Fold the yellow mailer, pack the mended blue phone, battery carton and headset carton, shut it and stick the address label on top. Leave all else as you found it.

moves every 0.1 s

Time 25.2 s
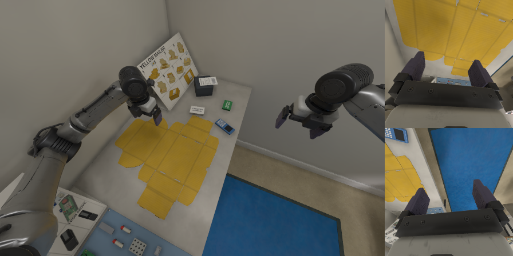C556 R584603316500600500592500461094e615568241 L454622342500600500592500461094e390608302 E523556

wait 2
L500498500
Re500498500 L500496500e500496500
R500501500 L500494500e500493500
Re501496499 L500493500e500492500
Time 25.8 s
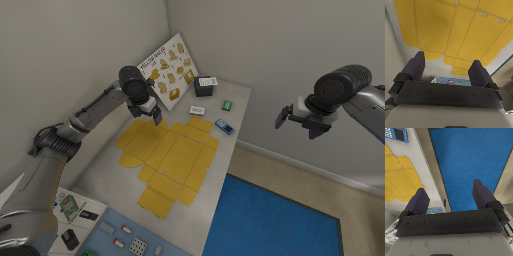C556 R584604316500600500592500461094e615568241 L454622342500600500592500461094e390608302 E523556

Re501496499 L500491500e500491500
Re501494500 L500489500e500489500
Re501493499 L500487500e500487500
Re501493499 L500486500e500486500
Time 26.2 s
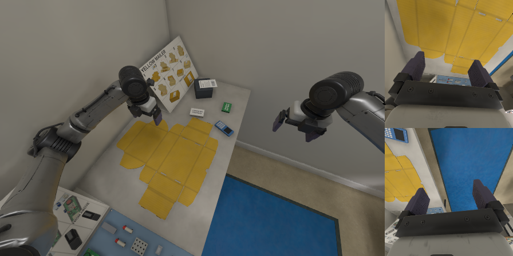C556 R584608316500600500592500461094e615570241 L454622342500600500592500461094e390608302 E523556

Re501492499 L500484500e500484500
Re501491499 L500483500e500482500
Re500491499 L500482500e500481500
Re500491500 L500481500e500480500
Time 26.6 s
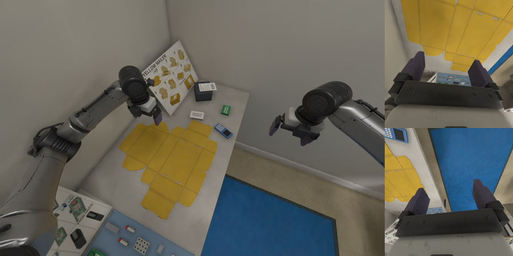C556 R584615316500600500592500461094e616574241 L454622342500600500592500461094e390608302 E523556

Re500490500 L500479500e500480500
Re500490499 L500478500e500479500
Re500489499 L500477500e500478500
Re500488500 L500477500e500477500
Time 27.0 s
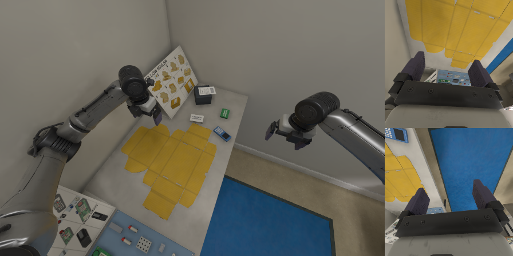C556 R584624316500600500592500461094e616578240 L454622342500600500592500461094e390608303 E523556

Re499489500 L500477500e500478500
Re499489500 L500476500e501478501
Re499489500 L500475500e501478501
Re499489500 L500477500e500478501
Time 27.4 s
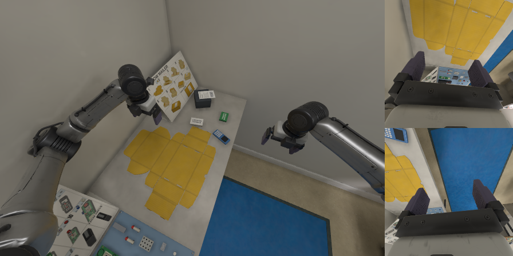C556 R584633316500600500592500461094e615583240 L454621342500600500592500461094e390608303 E523556

Re499490500 L500480500e500480500
Re498490500 L500482500e500481500
Re498489500 L500480500e500480500
Re498489500 L500480500e500480500
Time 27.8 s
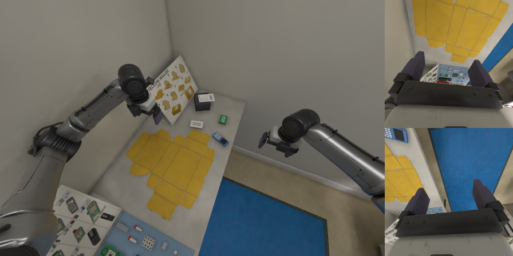C556 R584641316500600500592500461094e615586240 L454621342500600500592500461094e390608303 E523556

Re498490500 L500480500e500480500
Re497490500 L500481500e500480500
Re497489500 L500480500e500479500
Re497489501 L500480500e500479499
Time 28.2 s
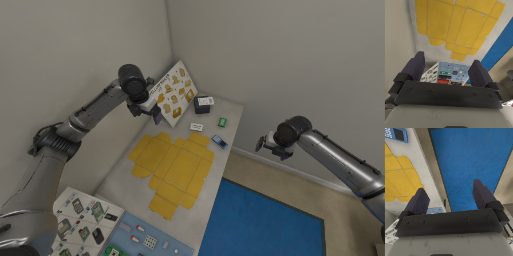C556 R584650316500600500592500461094e614591241 L454621342500600500592500461094e390608303 E523556

Re497488501 L500481500e499479499
Re497489501 L500482500e499480499
Re497489501 L500483500e499481499
R500499500e497491500 L500484500e500483499
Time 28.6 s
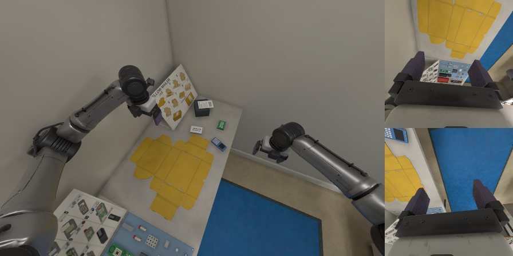C556 R584658316500600500592500461094e612595241 L454622342500600500592500461094e390608303 E523556

Re497492500 L500486500e500485499
Re498494500 L500488500e500488500
Re498495501 L500490500e500490500
L500491500e500492500
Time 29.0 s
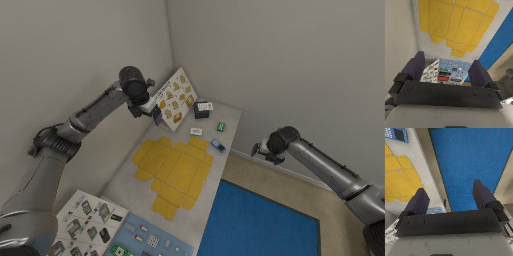C556 R584664316500600500592500461094e611598241 L454622342500600500592500461094e390608302 E523556

R500499500 L500493500e500493500
L500495500e500495500
hold
hold
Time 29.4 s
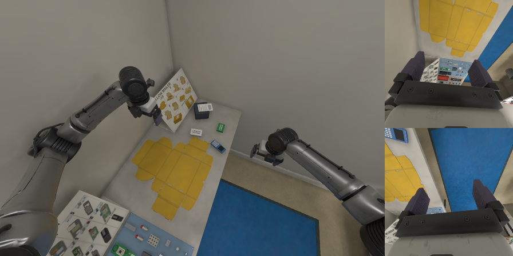C556 R584666316500600500592500461094e611599241 L454623342500600500592500461094e390609302 E523556

hold
R493506482500500501460 L511517494500500500460e499496501
R486514464501500501460 L523534488500500499460e498495501
R483520452500500501460 L528545482499500499460e501497502
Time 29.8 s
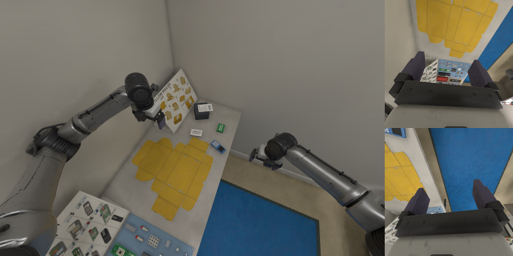C556 R581669309499600501592501461094e614600237 L458629340500600500592500461089e389608302 E523556

R483518454500500501500 L527545481499500499460e506507500
R482517457500500502500 L527544482500500498460
R482518455500500502460 L527544479
R482519454500500502463 L525544477
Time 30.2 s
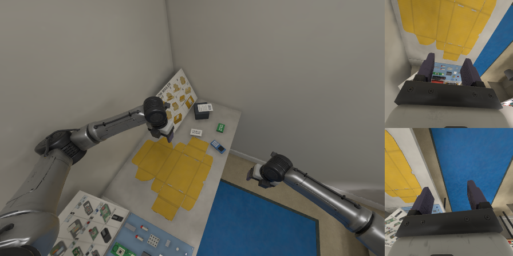C556 R574677290498600501592503461068e619604226 L469648332502600499592498462053e393614302 E523556

R482518455 L524544477499500499500
R483518456501500501500e508509477 L523543476499500498500
R483518455501500502500e506509478 L522543474
R482518455e505511478 L519542471500500498500
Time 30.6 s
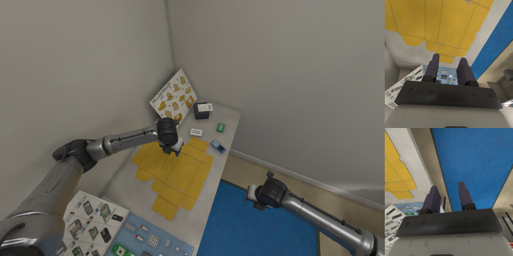C556 R566684272496600502592505461040e622608216 L479666322504600498592496462040e399624298 E523556

R482518455500500502500e503513478 L516541469
R482519455e502513478 L512538464499500498500
R483518455500500501500e501513478 L508534460e501523479
R482518455501500501500e500514478 L503531455
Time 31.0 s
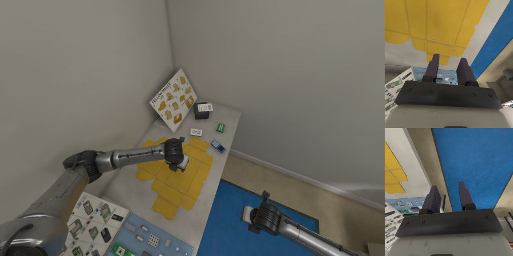C556 R559691253494600503592507461040e623614207 L484682308506600498592494462040e401633292 E523556

R482518455501500502500 L499529453500500499500
R482518455 L496526452
R483518456500500501500 L494523452499500498500
R482518455500500501500 L492521450
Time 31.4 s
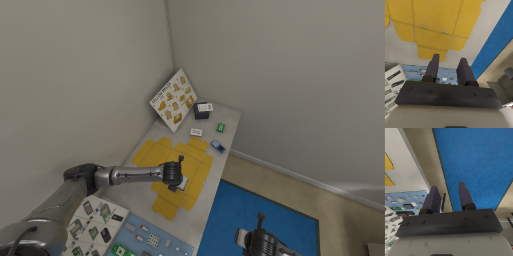C556 R552699235492600504592509461040e622620198 L483692288507600497592492462040e398641282 E523556

R483517458500500502500e495513480 L490520449
R489511473e497507488 L488518449500500499500
R496504490e499502496 L488516450
L486514452499500499500
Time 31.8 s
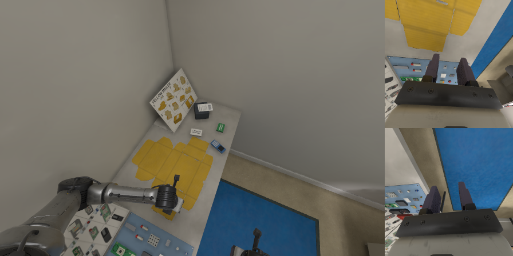C556 R547704223490599504592510461040e621624192 L478700267509600497592491462040e393645272 E523556

L487511457
L490507471
L495503486
L499501497
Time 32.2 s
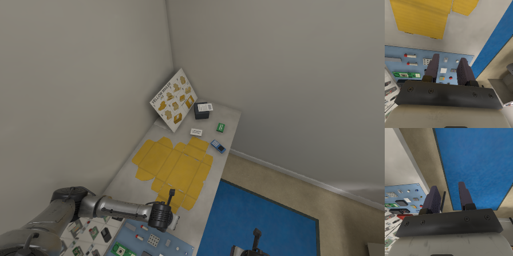C556 R547704223490599504592510461040e621624193 L474704254509599496592490462040e389647265 E523556

L500500499
hold
hold
hold
B506500500
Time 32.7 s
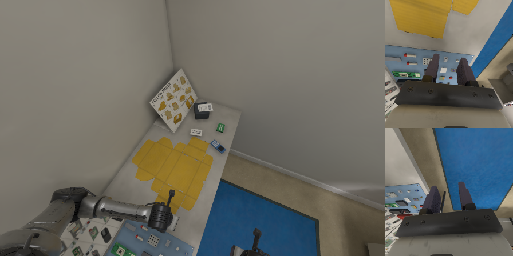C556 R547704223490599504592510461040e621624193 L474704254509599496592490462040e389647264 E523556

B517500500
B529500500
B541499500
B551499500
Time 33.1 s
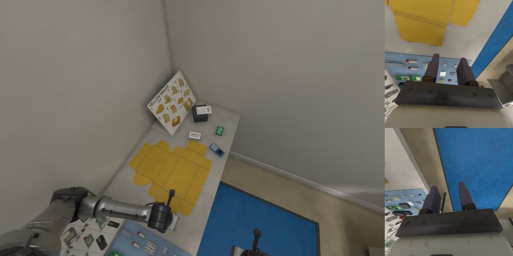C556 R547704223490599504592510461040e621624193 L474704254509599496592490462040e389647265 E523556

B559499500
B564499501
B567499501
B569500500
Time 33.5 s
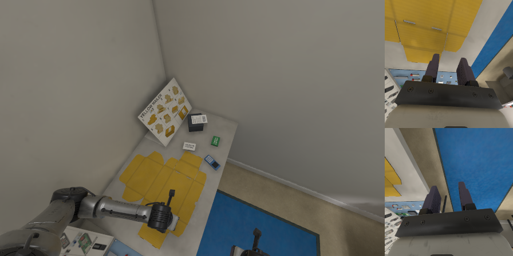C556 R547704223490599504592510461040e621624193 L474704254509599496592490462040e389647265 E523556

B568499500
B564499500
B558499500
B550499500
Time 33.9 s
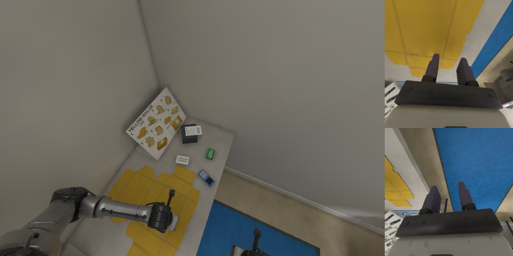C556 R547704223490599504592510461040e620624193 L474704254509599496592490462040e389647264 E523556

B541499501
R500500498 B530500501
B517500500
B506500500
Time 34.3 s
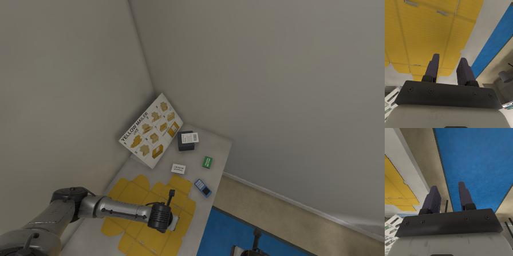C556 R547704224490599504592510461040e621624192 L474704255509599496592490462040e389647264 E523556

B500500504
B500500511
B502500518
B503500524
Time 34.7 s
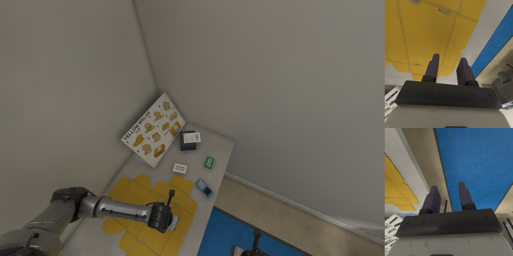C556 R547704223490599504592510461040e621624193 L474704254509599496592490462040e389647265 E523556

B504500530
B504500536
B505499543
B506499548
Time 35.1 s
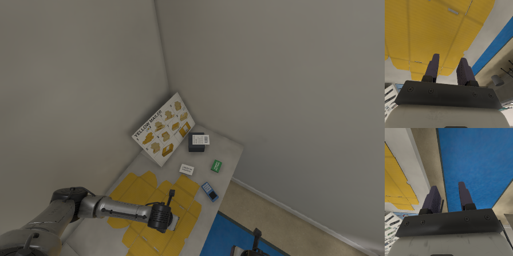C556 R547704223490599504592510461040e621624193 L474704254509599496592490462040e389647265 E523556

B507499554
B507499559
B508498564
B509498569
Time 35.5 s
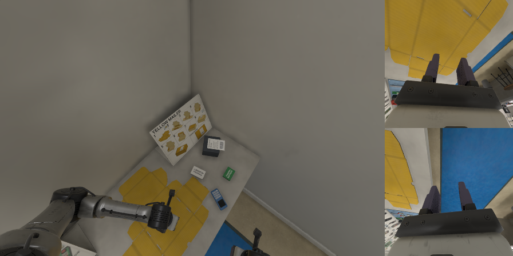C556 R547704223490599504592510461040e621624193 L474704254509599496592490462040e389647265 E523556

B510497573
B510496576
B510495579
B511495583
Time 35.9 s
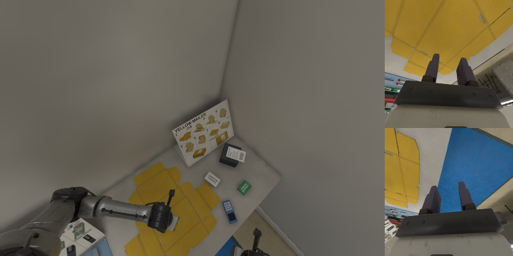C556 R547704223490599504592510461040e621624193 L474704254509599496592490462040e389647265 E523556

B511494586
B511493587
B511492588
B511491589
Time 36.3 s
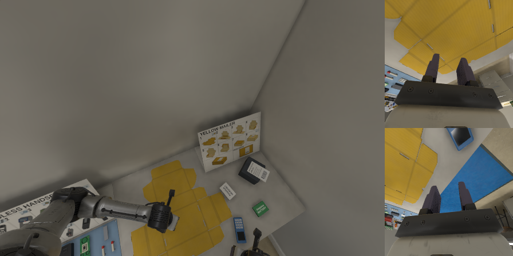C556 R547704223490599504592510461040e621624193 L474704254509599496592490462040e389647265 E523556

B510490591
B509489590
B509489590
B508489589
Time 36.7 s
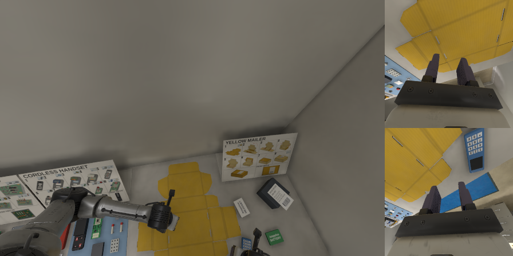C556 R547704223490599504592510461040e621624193 L474704254509599496592490462040e389647265 E523556

B507488588
B506488585
B505489583
B504489581
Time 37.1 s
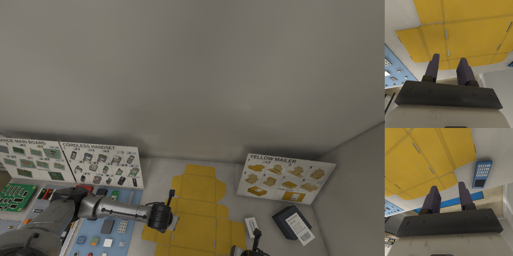C556 R547704223490599504592510461040e621624192 L474704254509599496592490462040e389647265 E523556

B503490577
B502490573
B501491569
B501492565
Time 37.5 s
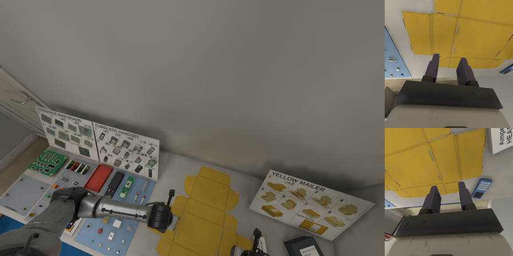C556 R547704223490599504592510461040e621624193 L474704254509599496592490462040e389647265 E523556

B501493560
B500493555
B500494550
B500495544
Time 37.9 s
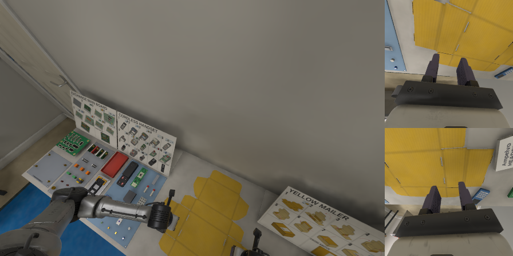C556 R547704223490599504592510461040e621624193 L474704254509599496592490462040e389647265 E523556

B500496538
B500497532
B500497526
B499498519
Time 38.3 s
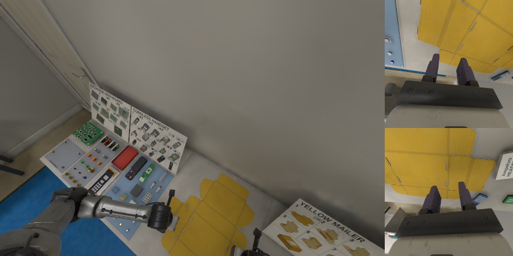C556 R547704223490599504592510461040e621624193 L474704254509599496592490462040e389647265 E523556

B499499512
B500500506
hold
hold
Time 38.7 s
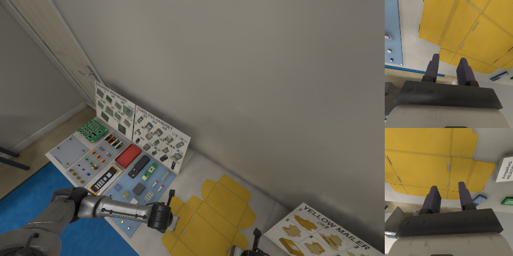C556 R547704223490599504592510461040e621624192 L474704254509599496592490462040e389647264 E523556

hold
hold
hold
E495503
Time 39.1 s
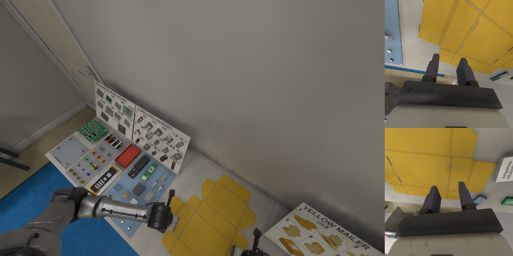C556 R547704223490599504592510461040e621624193 L474704254509599496592490462040e389647265 E523556

E474514
E445530
E421544
E416547
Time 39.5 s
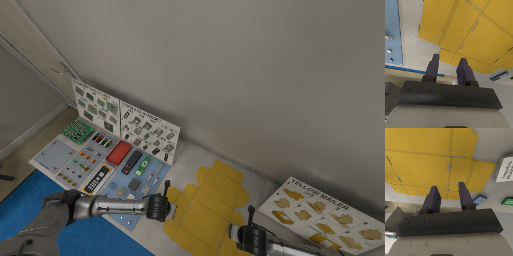C562 R548702232490599502597510477040e626623214 L471702251510599498597490478040e385646247 E513561

E434537
hold
hold
hold
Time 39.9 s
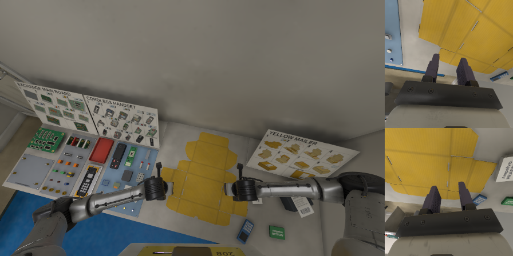C569 R547700245490599500599510499040e627621244 L468700246510599500599490500040e385644223 E500568

hold
hold
hold
R498502502500501501460 L501501503
R489510514500503504500 L506504518500502500500
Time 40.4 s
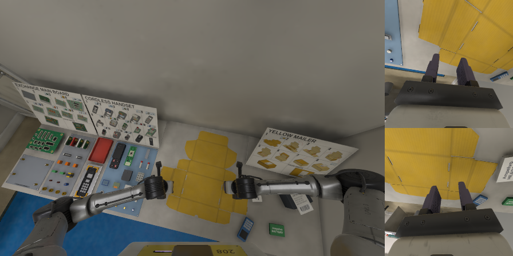C569 R547701246489599500599511499040e626621245 L468700246510599500599490500040e386644223 E500569

R480519527501506507500 L512508535500505500500
R475527535502508509500 L516513546500506500500
R476531532502509510500 L516517545500507500500
R479536526502510511500e481519502 L515522541500507500500
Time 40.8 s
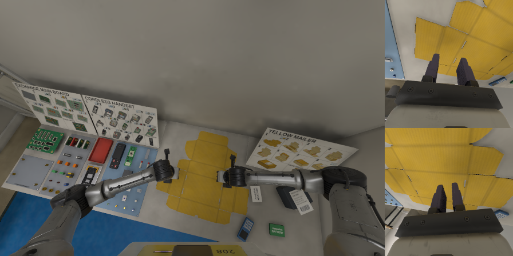C569 R537712259476597504596524488011e620627248 L474706264510599499599490491040e394646232 E500569

R483539522502510511500e482519498 L513526539501508500500
R488542515502509511500e483521493 L512533534501509500500
R493541508501508509500 L510538527500509500500
R498534502501505505500 L506541516500507499500
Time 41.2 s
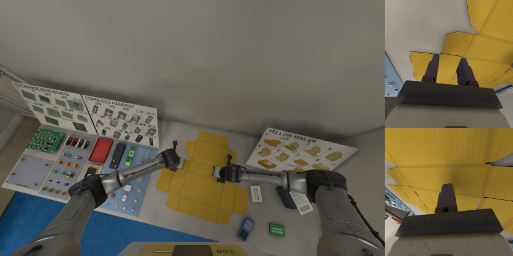C569 R532729264464593509590537477000e612635246 L479720277510600497597490479040e405649241 E500569

R500524500 L502539509500506499500
R500512500 L500528502
L501514501
L499504500
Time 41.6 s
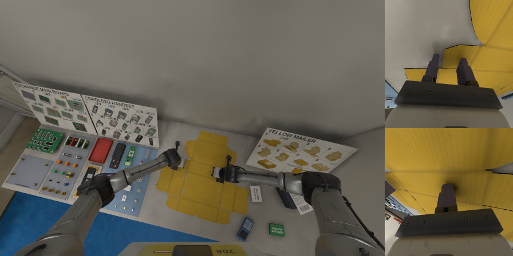C569 R532732264463593510590538476000e610638245 L480730278510599497596489475040e410651242 E500569

hold
hold
hold
L500504499e502499503
L501508499
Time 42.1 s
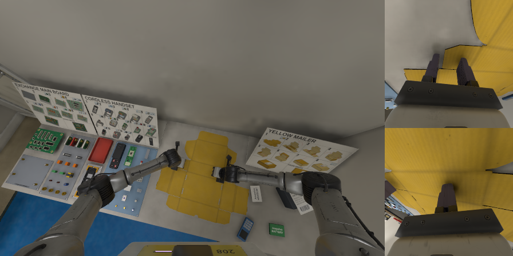C569 R532732264464593510590538476000e610638245 L479732278510599497596489475040e410651242 E500569

L502508499
L504505499500501500500
L506502498
L508501498
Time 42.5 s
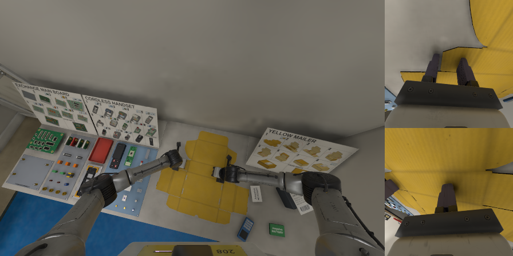C569 R532733264464593510590538476000e610638245 L481733278509600497596490475041e412651242 E500569

L509501498
L506500498
L504497498500500497500
L504494498499500495500
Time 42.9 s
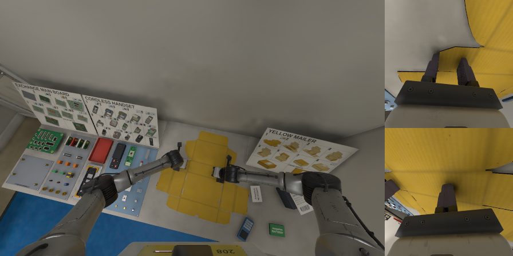C569 R532733264464593510590538476000e610638244 L482732277511599498596489475041e413652242 E500569

L504490498498500492500
L505487498497500490500
L507483498497500488500
L510481497497501487500
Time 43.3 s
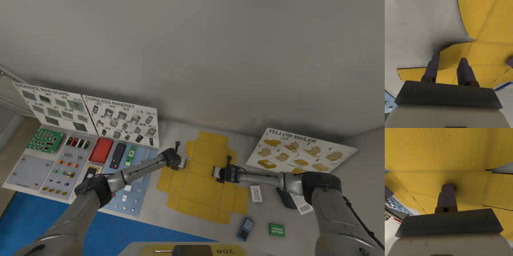C569 R532733264464593510590537476000e610638244 L483727277523597494594476476041e409650241 E500569

L513479496497501487500
L517478495497500487500
L522480494497500488500
L525484493497500490500
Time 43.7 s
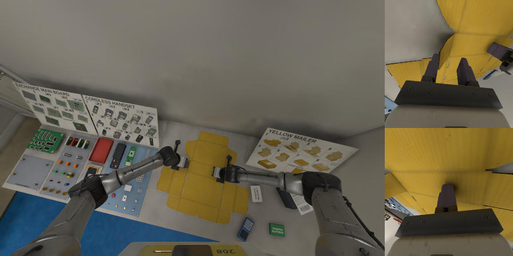C569 R532733264464593510590537476000e611638244 L488718276537592490589462477041e405649240 E500569

L528489492
L529494492
L528500492
L526505493
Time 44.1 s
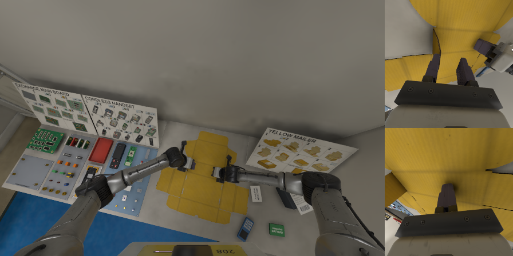C569 R532733264464593510590538476000e610638245 L498714273540591489588459477039e409651241 E500569

L523511493
L521516494
L516521495
L515519496
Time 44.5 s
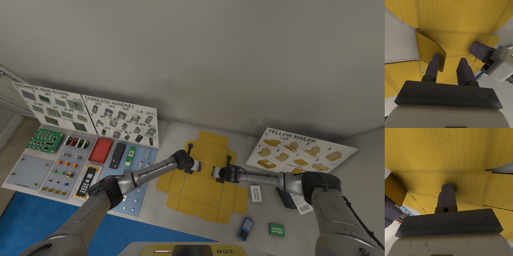C569 R532732264464593510590538476000e610638245 L507720271540591489588458477040e418654240 E500569

L509521497e514503500
L507520498
L504518499
L503513499
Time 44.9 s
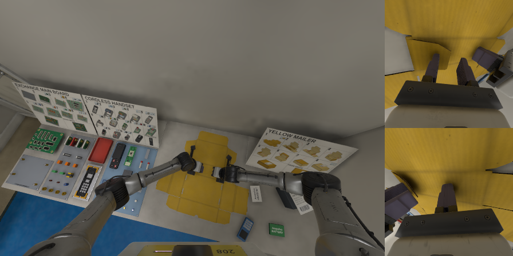C569 R532732264464593510590538476000e610638245 L510728270541591489588458477040e423655240 E500569

L498498500
L492483501500500501500
L485479504502500507500
L481484505504500514500
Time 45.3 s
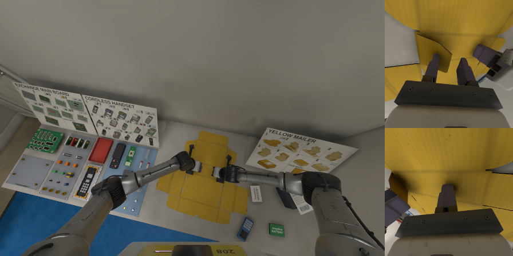C569 R532733264464593510590538476000e610638245 L506722271535593491590464476040e420654240 E500569

L479492506505500519500
L478501506505500520472
L476511507505500520500
L476518506505500519500
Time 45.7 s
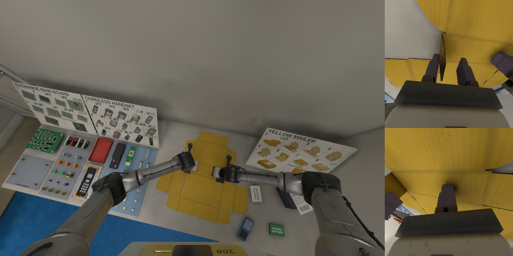C569 R532733264464593510590538476000e610638245 L496724274508600498596492475040e421653243 E500569

L483514504503500513500
hold
hold
L500500500500500500481
